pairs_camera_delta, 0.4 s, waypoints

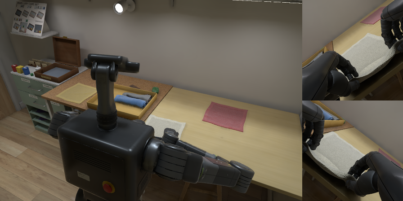R 81 227 1140, -4 63 77, 23 -75 62, 4, tips 16 36 125, 21 57 126, 4 55 125, -13 49 122, -27 51 109. L -45 196 1189, 27 71 65, -55 67 -50, 5, tips 15 -34 125, 21 -54 125, 4 -55 125, -13 -49 122, -27 -50 110. Base. Camera 1602, -1 -84 -54

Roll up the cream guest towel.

R: position x=+4 y=-12 z=+4 rotation rx=-11.4 ry=-2.5 rz=+4.1 grip=-4 thumb thumb_x=+0 thumb_y=+3 thumb_z=-1 index index_x=+0 index_y=-1 index_z=+0 middle middle_x=+0 middle_y=-1 middle_z=-1 ring ring_x=+0 ring_y=+0 ring_z=+0 | L: position x=+6 y=-12 z=+4 rotation rx=-11.5 ry=-2.6 rz=+4.3 grip=-4 thumb thumb_x=+0 thumb_y=-3 thumb_z=-1 index index_x=+0 index_y=+2 index_z=-1 middle middle_x=+0 middle_y=+2 middle_z=-1 ring ring_x=+0 ring_y=+0 ring_z=+0 little little_x=+0 little_y=+0 little_z=+0 | base forward=+0 left=+0 turn_left=+0.0
